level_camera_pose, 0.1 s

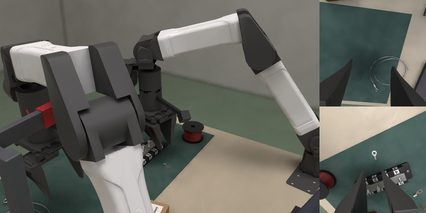R 16 484 731, 5 100 -3, -72 1 -69, 32. L -184 436 519, 4 100 -3, -61 1 -79, 75. Camera 546, 0 46 89, 100 -1 0
R504621433505600497428501431032 L454609380504600497439501421075

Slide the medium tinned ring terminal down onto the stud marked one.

R504622432505600497427502431029
